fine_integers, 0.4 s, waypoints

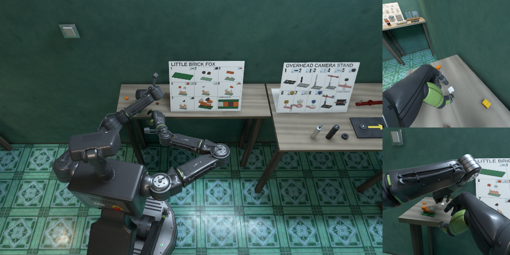R 476 -22 846, 33 69 -64, 89 0 46, 16, tips 15 25 124, 15 69 125, 6 44 74, -10 40 66, -22 39 60. L 648 52 817, 50 6 -87, 11 -99 0, 16, tips 15 -25 125, 15 -68 126, 6 -43 74, -10 -40 66, -22 -39 60. Base. Camera -354 -431 2108, 54 10 -84, 19 -98 0
47560,-2202,84632,-16985,-20752,-12161,1583,1506,2521,12413,1499,6851,12540,623,4358,7408,-1008,4036,6584,-2154,3873,5967,64807,5181,81665,-30001,-1711,-8046,1598,1509,-2501,12471,1519,-6847,12554,631,-4350,7395,-974,-3996,6622,-2170,-3882,5976,0,0,0

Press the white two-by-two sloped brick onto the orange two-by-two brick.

47473,-2031,84627,-16992,-20739,-12163,1594,1469,2430,12443,1467,6844,12554,602,4400,7353,-1019,4057,6511,-2097,3892,5915,64760,5308,81621,-30001,-1678,-8038,1606,1441,-2488,12480,1526,-6904,12482,622,-4367,7411,-977,-3996,6634,-2153,-3883,5982,-4,7,0
